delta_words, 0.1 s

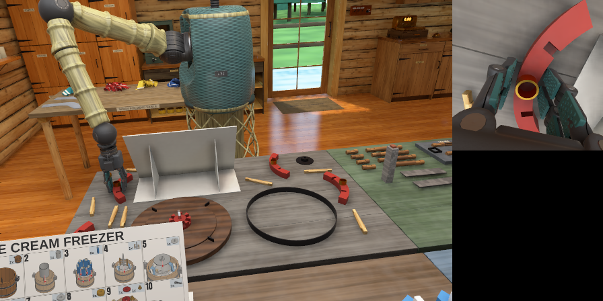R -480 669 1127, 1 100 1, 100 -1 10, 43. Base. Camera 696, -2 43 90, 100 5 0

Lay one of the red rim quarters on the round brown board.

R up 2 away 1 tipaway 0 close 19 B500500500
